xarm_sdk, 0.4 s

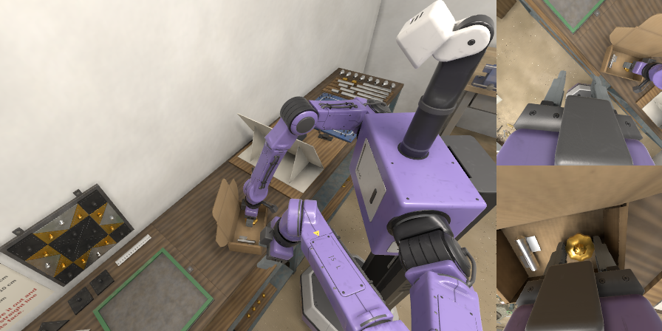R 507 -98 23, 17 -2 -99, -10 -100 0, 53. L 425 193 312, 43 -1 -90, -2 -100 0, 50. Base. Camera 386 493 976, 12 -69 -72, -99 -8 -9
right.set_servo_cartesian([506.9, -97.8, 22.5, 179.9, -9.9, -5.7])
right.set_gripper_position(478)
left.set_servo_cartesian([424.8, 193.1, 312.2, 179.9, -25.7, -0.9])
left.set_gripper_position(451)
base.move(0.0, 0.0, 0.0)

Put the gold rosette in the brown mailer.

right.set_servo_cartesian([506.3, -98.3, 17.6, 179.9, -9.9, -5.2])
right.set_gripper_position(614)
left.set_servo_cartesian([424.2, 192.9, 312.4, 180.0, -25.7, -0.9])
